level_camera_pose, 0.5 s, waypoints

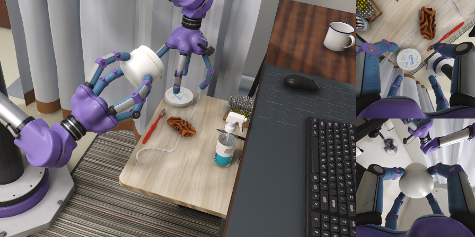R -52 570 811, 66 -36 65, -49 -87 1, 86, tips 0 -51 178, 54 0 178, 0 54 178, -51 0 178. L 83 749 1066, -7 98 -18, -20 -19 -96, 128, tips 0 74 179, 73 0 179, 0 -73 179, -74 0 179. Camera 849, 6 65 76, 100 -10 0
R487643453566464565451413501086t500500500i500500500m500500500r500500500 L521687517493598482480481404128t500500500i500500500m500500500r500500500

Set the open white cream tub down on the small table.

R487642453566464565451413501071t501526490i463504486m505462485r532497487 L513663496478574437496434425128
